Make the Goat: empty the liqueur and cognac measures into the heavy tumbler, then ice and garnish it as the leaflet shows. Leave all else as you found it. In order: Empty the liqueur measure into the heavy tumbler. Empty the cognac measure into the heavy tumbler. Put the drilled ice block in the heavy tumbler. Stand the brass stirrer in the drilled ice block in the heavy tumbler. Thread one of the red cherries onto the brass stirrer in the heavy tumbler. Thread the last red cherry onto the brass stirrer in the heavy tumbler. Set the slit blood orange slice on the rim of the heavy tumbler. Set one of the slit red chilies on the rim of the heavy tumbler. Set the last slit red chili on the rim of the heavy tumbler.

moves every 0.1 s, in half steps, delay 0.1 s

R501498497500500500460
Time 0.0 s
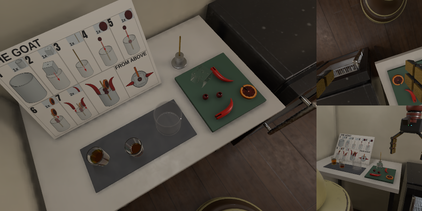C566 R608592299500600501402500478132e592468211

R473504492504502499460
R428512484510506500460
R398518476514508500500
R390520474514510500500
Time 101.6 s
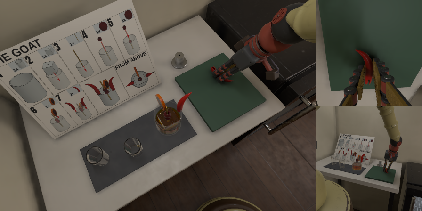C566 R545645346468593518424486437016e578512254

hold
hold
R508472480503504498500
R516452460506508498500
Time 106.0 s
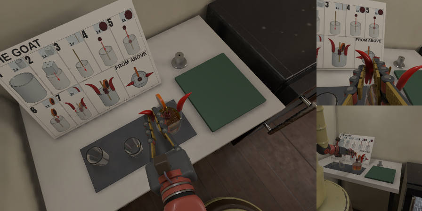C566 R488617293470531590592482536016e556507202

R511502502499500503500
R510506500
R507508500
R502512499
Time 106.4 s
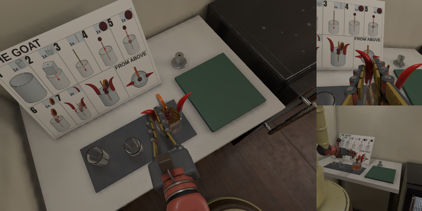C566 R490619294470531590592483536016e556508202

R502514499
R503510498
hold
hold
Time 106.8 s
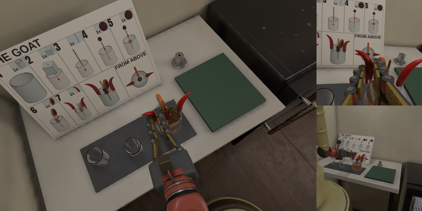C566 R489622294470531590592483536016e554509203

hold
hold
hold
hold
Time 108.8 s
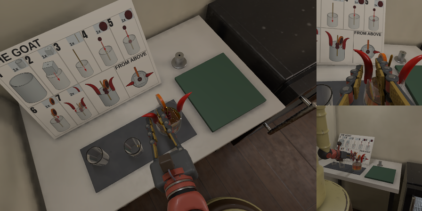C566 R490625295470532590592483536026e550510206

hold
hold
R504492495
R510474476
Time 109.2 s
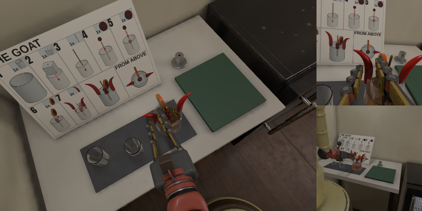C566 R490624294470532590592483536026e550509206

R515452455500500500534
R520440445
R520438445
R519436443
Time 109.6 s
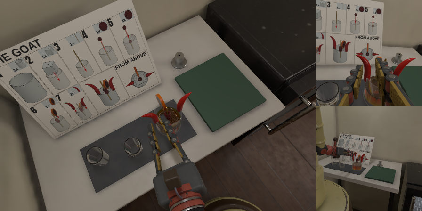C566 R493613284470532590592483537029e559500198

R519434440
R523432438
R522436444
R514458464
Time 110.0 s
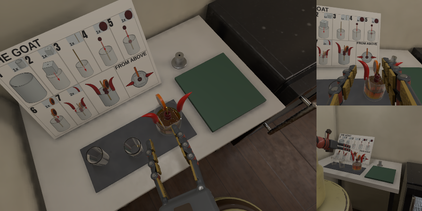C566 R497601272470532590592483537057e568492190

R505484487
hold
hold
Re488498504
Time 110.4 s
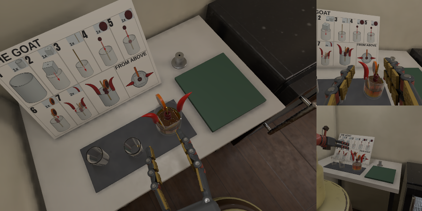C566 R498598270470532590592483536060e572489188

hold
hold
hold
hold
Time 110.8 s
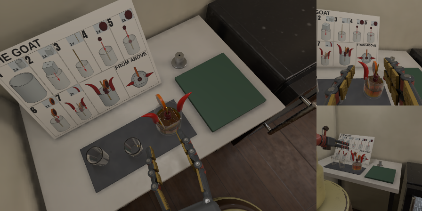C566 R498598270470532590592483536060e572489188

hold
hold
hold
hold
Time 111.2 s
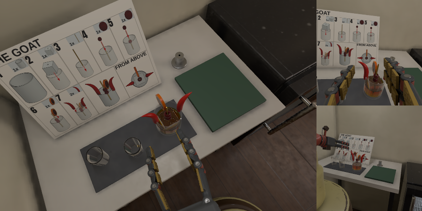C566 R498598270470532590592483536060e572489188

hold
hold
hold
hold
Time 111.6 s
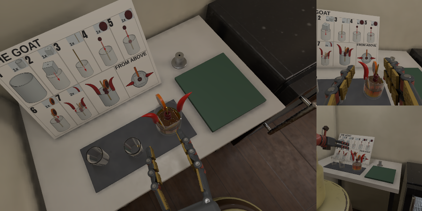C566 R498598270470532590592483536060e572489188

done
